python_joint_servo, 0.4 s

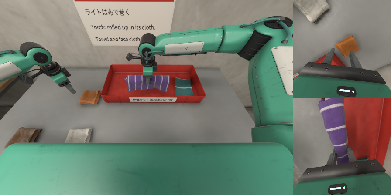R joints 101 19 -101 102 -88 80 -8, 550 -5 213, 11 0 -99, 99 0 11, 32. L joints 101 78 -101 116 91 -88 -6, 483 427 203, 1 0 -100, 70 71 1, 51. Torso joints 647. Base. Head 0 55. Camera 127 2 626, 57 0 -82, 0 -100 0
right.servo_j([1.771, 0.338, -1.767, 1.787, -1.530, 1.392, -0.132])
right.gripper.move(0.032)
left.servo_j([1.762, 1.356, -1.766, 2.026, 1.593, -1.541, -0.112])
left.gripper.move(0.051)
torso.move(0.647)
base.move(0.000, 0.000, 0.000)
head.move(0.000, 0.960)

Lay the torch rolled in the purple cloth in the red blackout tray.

right.servo_j([1.745, 0.323, -1.767, 1.599, -1.524, 1.392, -0.304])
right.gripper.move(0.027)
